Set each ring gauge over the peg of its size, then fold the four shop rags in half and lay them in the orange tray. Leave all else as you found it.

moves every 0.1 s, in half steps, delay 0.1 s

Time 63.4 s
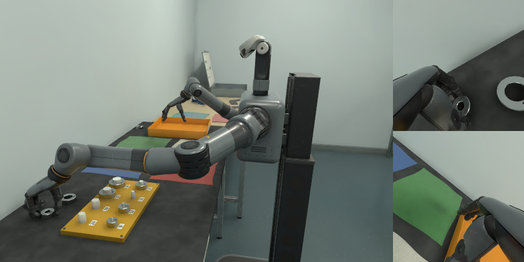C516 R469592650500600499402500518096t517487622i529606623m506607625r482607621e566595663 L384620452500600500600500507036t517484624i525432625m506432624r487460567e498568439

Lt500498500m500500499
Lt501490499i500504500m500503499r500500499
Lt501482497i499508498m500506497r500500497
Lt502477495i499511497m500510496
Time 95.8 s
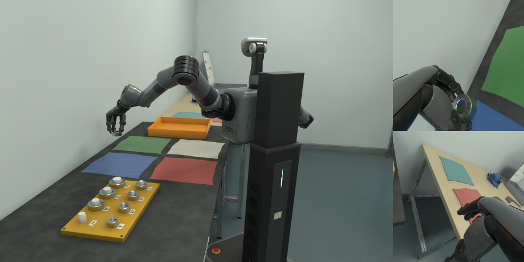C516 R583592739500600500447500585096t517487622i529606623m506607625r482607621e658595676 L402594584490598486581500442040t516487624i526430625m506431624r486457556e492515522

R500500500 B500500582
B500500580
B500500577
B500500573
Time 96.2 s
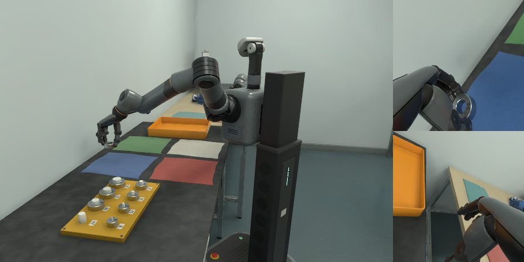C516 R545592736500600500428500569096t517487622i529606623m506607625r482607621e633595693 L408594542493598484593500463040t516487624i526430625m506431624r486457556e510515504

B500500569
B500500563
L501498502 B500500557
R502500501 B500500548
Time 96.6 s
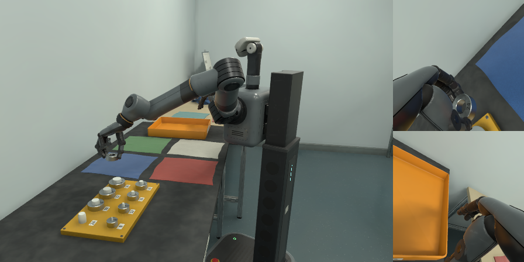C516 R514592726500600500415500553096t517487622i529606623m506607625r482607621e610595703 L421594508497598483599500484040t516487624i526430625m506431624r486457556e528515492

B500500540
R502500501 L499498502 B500500532
B500500525
B500500516
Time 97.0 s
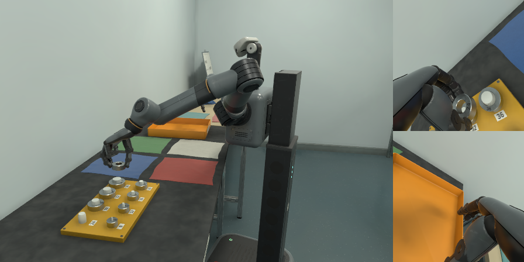C516 R496592716500600500409500541096t517487622i529606623m506607625r482607621e593595707 L433594488499598483600500497040t516487624i526430625m506431624r486457556e542515486

R502500501 L499498504e495494505 B500500507
hold
L501498502
hold
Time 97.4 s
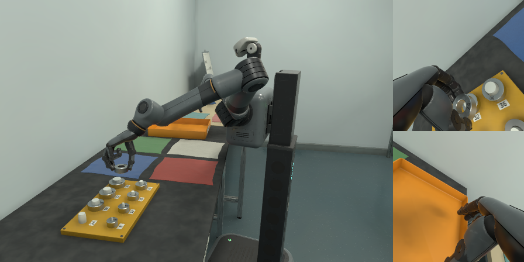C516 R494592714500600500408500539096t517487622i529606623m506607625r482607621e591595707 L434594485500598483600500499040t516487624i526430625m506431624r486457556e543514486

hold
L495500483
L485502463500498500500
L478504444500496500500
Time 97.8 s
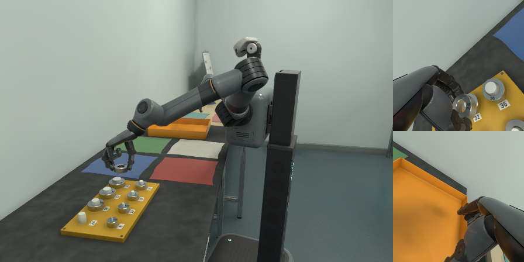C516 R494592715500600500408500539096t517487622i529606623m506607625r482607621e591595707 L434594484500598483600500499040t516487624i526430625m506431624r486457556e543514486

L475506432500494500500
L473504425500494500500
L473504425500496500500
L473504426500496500500
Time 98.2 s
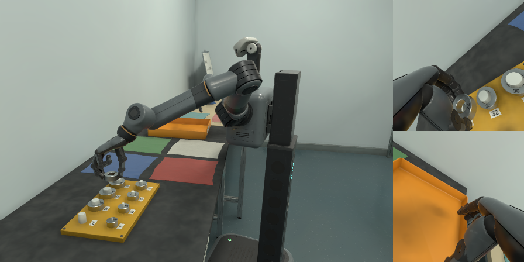C516 R494592715500600499408500539096t517487622i529606623m506607625r482607621e591595707 L429596470501599483600500503040t516487624i526430625m506431624r486457556e537516484

L473504425498494501500
L473506425498494501500
L473508426500496500500
L473516433500496500500
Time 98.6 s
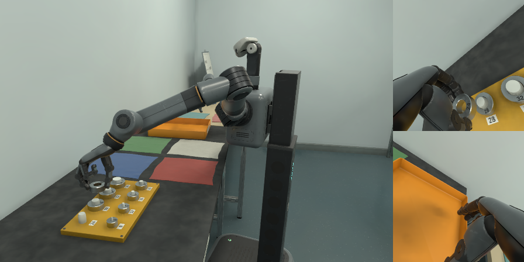C516 R494592715500600499408500539096t517487622i529606623m506607625r482607621e591595707 L422598451502599483600500507040t516487624i526430625m506431624r486457556e527523480

L474524443
L480522458
L487516475
L494508487m500510497
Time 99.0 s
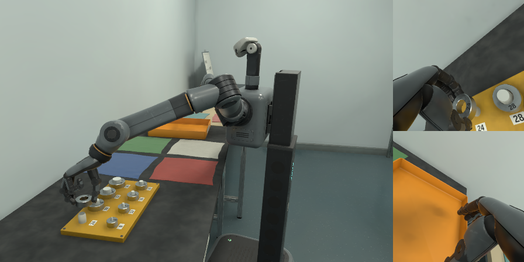C516 R494592715500600499408500539096t517487622i529606623m506607625r482607621e591595707 L417602441502599484600499508040t516487624i526430625m506431624r486457556e521527479

hold
hold
hold
hold
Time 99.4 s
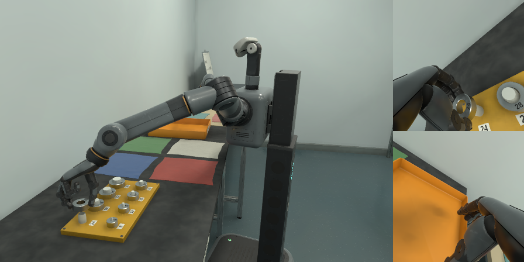C516 R494592715500600499408500539096t517487622i529606623m506607625r482607621e591595707 L416603439502599483600500508040t516487624i526429625m506431625r486457556e519528479

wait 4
L502504499
L501512502
L499520502
L498524501
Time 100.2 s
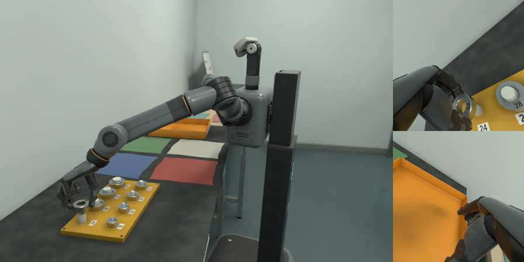C516 R494592715500600500408500539096t517487622i529606623m506607625r482607621e591595707 L416605439502599483600500508040t516487624i526429625m506431625r486457556e518529479

L500526500
L500528500
L501526502
L501522502
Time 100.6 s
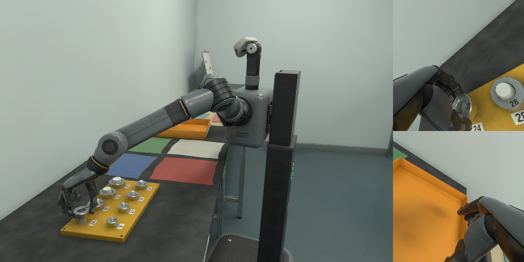C516 R494592715500600500408500539096t517487622i529606623m506607625r482607621e591595707 L416611439502599483600500508040t516487624i526429625m506431625r486457556e516530479

L500516500
L500512500
hold
hold
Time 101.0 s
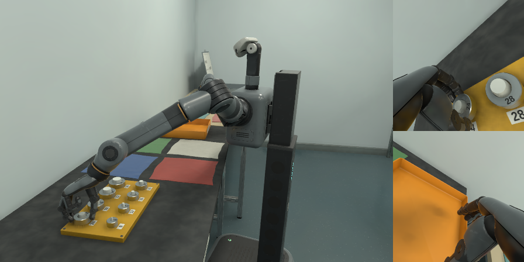C516 R494592715500600499408500539096t517487622i529606623m506607625r482607621e591595707 L416615439502599483600500508040t516487624i526429625m506431625r486457556e515531479

hold
L500500500t501488499i500506499m500505499
Lt500501500i500501500m500501500
Li500499500m500499500
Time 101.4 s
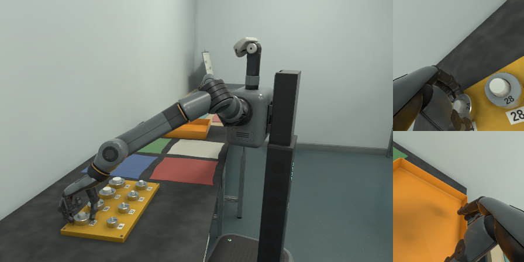C516 R494592715500600499408500539096t517487622i529606623m506607625r482607621e591595707 L416615439502599483600500508040t516487624i526429625m506431625r486457556e515531479

Lt500501500i500498500m500498500
Lt500501500i500498500m500498500
Lt500502500i500497500m500497500
Lt500507500i501490500m500488500r500501504
Li501489500m500487500r500502506
Lt500503500r500503507
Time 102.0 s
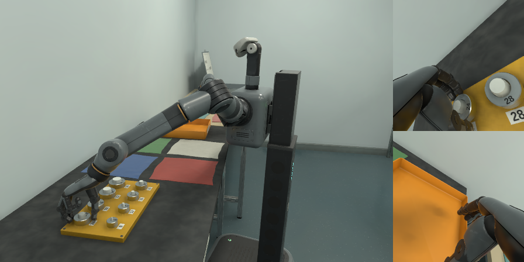C516 R494592715500600499408500539096t517487622i529606623m506607625r482607621e591595707 L416615439502599483600500508055t516493624i526422625m506422625r487458558e515531479

Lt501498500m500496499r500502506
Lt501496500
Lr500500503
Lt500498500
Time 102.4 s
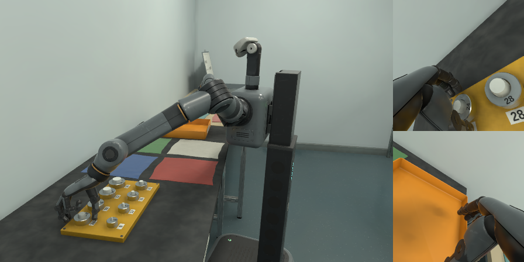C516 R494592715500600499408500539096t517487622i529606623m506607625r482607621e591595707 L416615439502599483600500508060t517492624i527416625m506416624r487460566e515531479

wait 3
Rr501492501
Rr503463497
Rr505438472
Rr504445451
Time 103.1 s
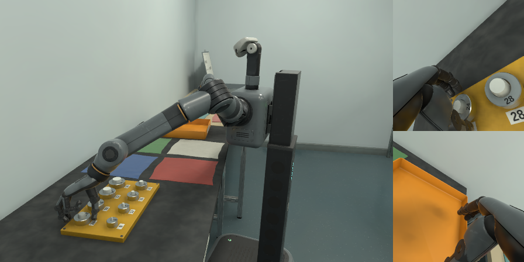C516 R494592715500600499408500539096t517487622i529606623m506607625r484583621e591595707 L416615439502599483600500508060t517492624i527416625m506416624r487460567e515531479

Rr502471454
Rr500493474
hold
Rr500500494
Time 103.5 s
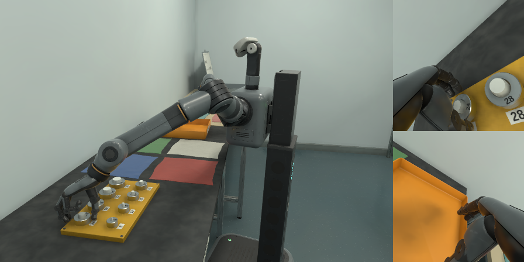C516 R494592715500600499408500539096t517487622i529606623m506607625r487540571e591595707 L416615439502599483600500508060t517492624i527416625m506416624r487460567e515531479

Rt500502501i500499500m500499500 L502488499
Rt500507502i500497501m500497500 L502468499
R500498500t500503501m500496500 L501444504
Rt500509502i500494502m500493500r500500499 L501428512
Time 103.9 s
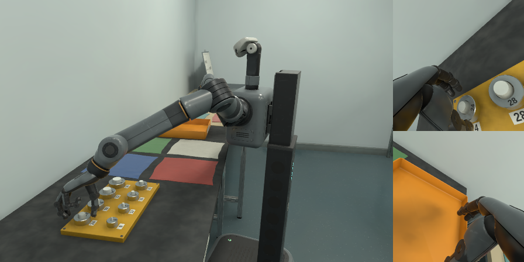C516 R494592715500600500408500539096t517491623i529604624m506605625r487540567e591595707 L416611439502599483600500508059t517492624i527416625m506416624r487460567e516530479

R494498493500498500500t500501500i500497500m500498500r500500501 L502432531500502500500
R478498479500496500500i500498500m500498500r500500501 L503450557502504499500
R466498468500494500500t499500500i500501500m500499500r500500501 L503472578502506499500t500498500i500501500m500501500
R464500466500494500500t499500500i500499500 L503488586504506499500t500494500i500503500m500503500r500500498e525488501
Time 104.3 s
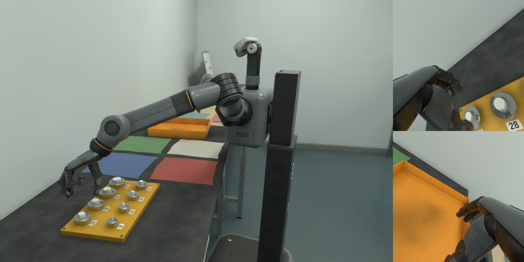C516 R491592712500600500407500537091t517493623i528600625m506601625r487540567e589594707 L417598448501599483600500506059t517492624i527416625m506416624r487460567e522525479

R466500466500494500500t500502500i500499500r500500499 L504496590504506499500t500499500i500501500m500501500r500499500
R468498465500494500500t501506501i500497500m500498500 L504498590504508501500r500500501
R468500467501494502500t501502500i500500499m500498500 L504498590504508501500t500502500r500500501
R466500468499494502500t500503500i500499500m500498500 L503496593504506499500
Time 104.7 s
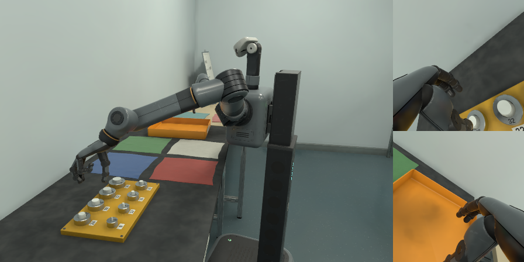C516 R483592704500600500405500532085t517497624i528599625m506599625r487540567e582593709 L418597468500599486600500501056t517489624i527417625m506417624r487460567e527522480

R466500466498492501500t500510501i500495501m500494500r500500498 L505496592504506499500
R466500468500492500500t499500500i500498500m500499500r500500501 L504498590504506499500
R466500468500494500500t500507500i500495500m500495500r500500499 L504498590502506499500t500498500i500501500m500501500
R466498468500494500500t500497499i500501499m500499500r500500501 L504498590502508499500t500493500i500503500m500503500r500500498
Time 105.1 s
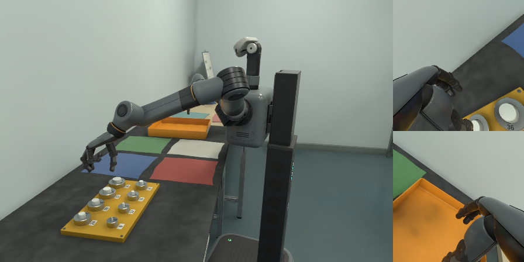C516 R476592697500600500404500527077t517502625i528595625m506596625r487540566e575592709 L418596488500599487600499497057t517490624i527417625m506417624r487460567e528521481

R466498466501494502500t500497499i500501500 L504496590504508499500t500498500i500501500m500501500r500500499
R466500466499494502500t500504500i500496500m500495500r500500499 L504496588504506499500t500501500r500500501
R466500468498494501500t500501500i500497500m500498500r500500501 L504496590504506499500t500502500r500500501
R466500468500492500500t500504500i500498500m500498500r500500501 L505496592504506501500
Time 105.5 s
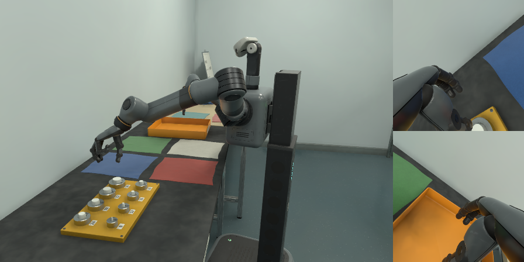C516 R468592690500600499403500523073t517503624i528593625m506592625r487540566e567591709 L419595507500599489600499492053t517487624i527418625m506418624r487460566e526521481

R468500467t500511500i500495501m500494500r500500498 L504496590504506501500m500501500
R468500465501494502500t500499500i500499500m500499500r500501500 L504498590504508499500
R466500466501492502500t500506500i500495500m500495500r500500499 L504498590504508499500i500501500
R466500468500492500500t500496499i500502499m500501500r500500502 L504496590502506499500
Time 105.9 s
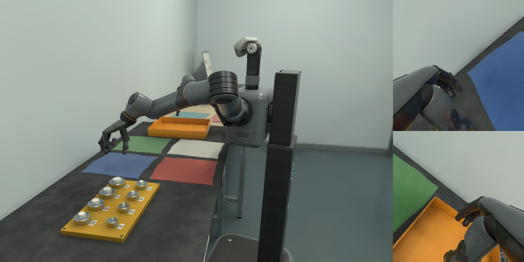C516 R461592682500600500402500518064t517508624i527589625m506588625r487541566e559590707 L420595527500600492599499487053t517488624i527418625m506419624r487460567e521524481

R466500468500494500500t500497500m500499500 L504496590502506499500t500498500m500501500
R466500466498494501500t500503500i500498500m500497500r500500499 L504496588504506499500t500494500i500503500m500503500r500500498
R466498466498494501500t500501500i500497500m500498500r500499500 L504496590504506501500t500498500i500501500m500501500r500500501
R468498465501494502500t500502500i500498500r500499500 L504496590504506501500t500501500r500500501
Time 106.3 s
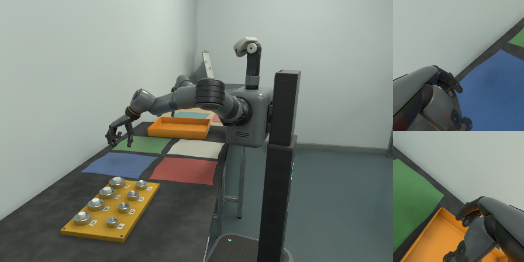C516 R453592675500600499401501513063t517508624i527589625m506586625r487540566e550589704 L421594547500600494598499483048t517485624i527420625m506420624r487460566e510529481

R468500467501494502500t501510499i500494500m500494499r500500499 L504498588504506499500t500502500r500500501
R466500468500494500500t500501500i500496500m500498500r500501500 L504496588502506499500
R466500468500494500500t500506500i500496500m500496500r500501499 L504496590502508499500i500501500e434538531
R466500468500494500500t499497500m500500501r500500501 L504496590504508501500m500501500e436534539
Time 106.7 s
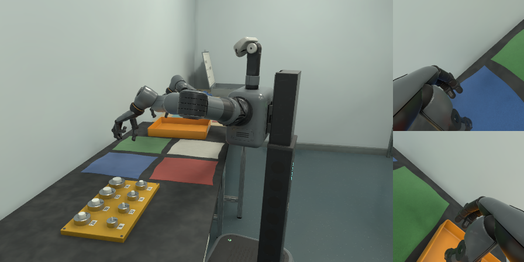C516 R446592668500600500400500509053t517513624i527584625m506582624r487540566e543588701 L422593567500600495598499478050t517486624i527420625m506420624r487460567e497538484

R468500467500492500500t500500499 L504496590504506501500t500499500e437536542
R468498467501492502500t500504500i500497500m500498500r500500499 L504496590504506499500e437536549
R466498468499494502500t500499500i500499500m500499500r500500501 L504496588502506499500m500501500e442530551
R466500468498494501500t500505500i500497500m500496499r500500499 L504498590502506501500
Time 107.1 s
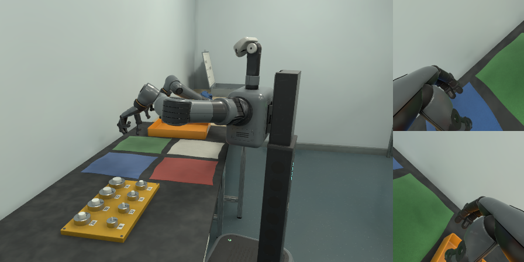C516 R439591661500600500400500503050t517515623i527582625m506581625r487540566e535586697 L423592586500600498596499473048t517486624i526421625m506421624r487460567e483546494

R469504469500494500500t500501500m500498500r500500501 L504500590504506501500t500498500i500502500m500501500
R471510469501494502500t500503500 L506508588504508499500t500499500i500501500
R477528475501494502500t501510499i500495500m500495499r500500498 L503524570
R483552484t500499500i500498500m500499500r500500501 L503550541
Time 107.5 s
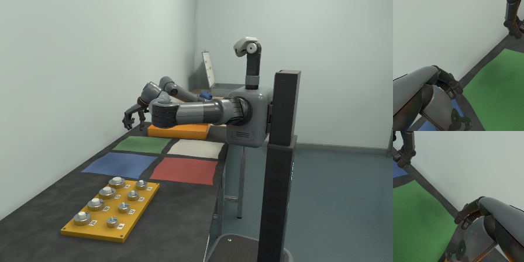C516 R431595653500600500400500498044t517518624i526579625m506578624r487540566e529585691 L424595607500600499595500468046t517485624i526422625m506422624r487460567e470554510

R492560492r500500501 L500558516
R498550494 L501550504
R499530498 L502532499
L502514499e501500498
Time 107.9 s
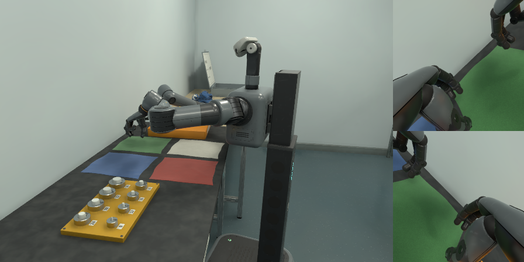C516 R430604652500600500400500498045t517516624i526578625m506578625r487540567e530589690 L424604609500600500595500468046t517485624i526422625m506422624r487460567e469558512

hold
hold
hold
hold
hold
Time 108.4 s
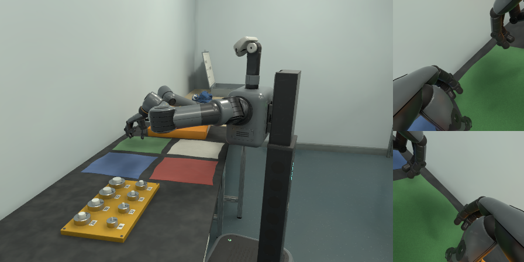C516 R430605652500600500400500498046t517516624i526578625m506578625r487540567e531590690 L424605609500600500595500468046t517485624i526422625m506422624r487460567e469559512

hold
L498500501
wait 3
Re499488513 L502498499
Re502462531
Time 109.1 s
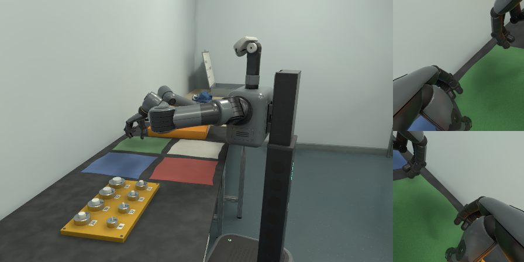C516 R430605652500600500400500498046t517516624i526578625m506578625r487540567e531590690 L423605609500600500595500468046t517485624i526422625m506422624r487460567e469559512

Re504442538
R500498500e504432536
Re505434532
Re503432526
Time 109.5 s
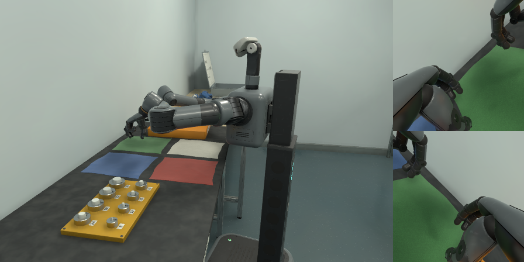C516 R430605652500600500400500498046t517515624i526578625m506578625r487540567e531579697 L424605609500600500595500468046t517485624i526422625m506422624r487460567e469559512

Re502452516
hold
hold
R502508499 L500508500
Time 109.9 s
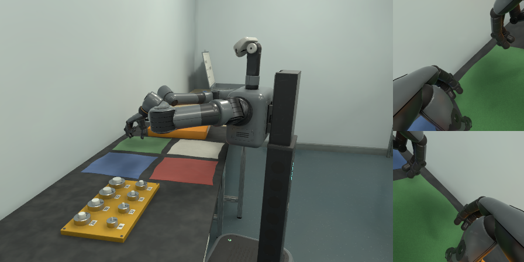C516 R430605652500600500400500498046t517515624i526578625m506578625r487540567e532569701 L424605609500600500595500468046t517485624i526422625m506422624r487460567e469559512

R502518499 L501518502500502500500
R502528499 L502528501
R501532502 L502534501
R502536499498500501500 L502536501
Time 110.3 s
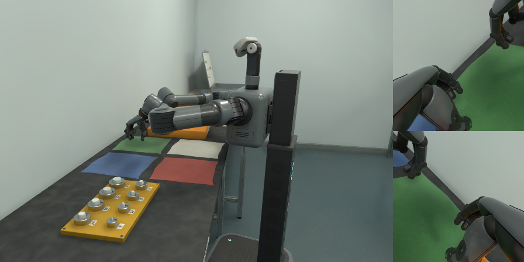C516 R430610652500600500400500498046t517515624i526578625m506578625r487540567e533572701 L424610609500600500595500467046t517485624i526422625m506422624r487460567e469561512

R502536499 L502536501
R502534499 L501534502
R500530500 L500532500e501508498
R500526500e500502500 L500524500
